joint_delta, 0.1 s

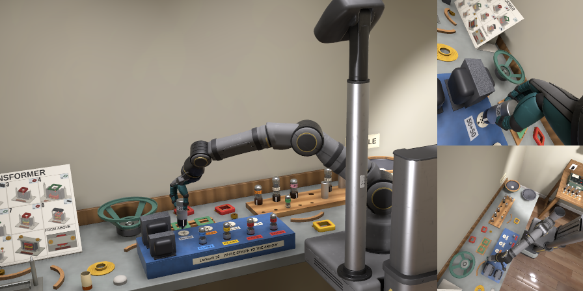R joints -64 44 -2 61 -29 49 53, 388 513 159, 0 0 -100, 92 40 0, 29, tips 13 17 104, 18 57 105, 3 59 105. Torso joints 530. Base. Camera -1118 843 793, 92 -29 -28, -31 -95 -5

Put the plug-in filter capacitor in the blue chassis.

R498505497508497487508485t500508499i500494499m500496499 B500500500
